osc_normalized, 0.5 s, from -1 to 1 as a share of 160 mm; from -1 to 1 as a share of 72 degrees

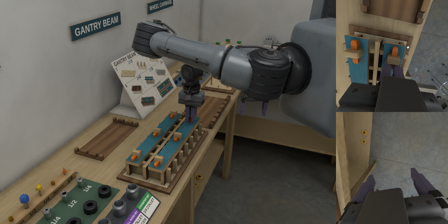R 534 -197 855, 0 0 -100, -43 -90 0, 94. L 476 188 944, 0 -1 -100, -77 -64 0, 11. Base. Camera -484 755 1551, 80 -38 -46, -44 -90 -1

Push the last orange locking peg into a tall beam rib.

[0.000, 0.000, 0.000, 0.000, 0.000, 0.000, -1.00, 0.000, 0.000, 0.000, -0.001, -0.002, 0.001, 0.42, -0.002, 0.001, 0.001]
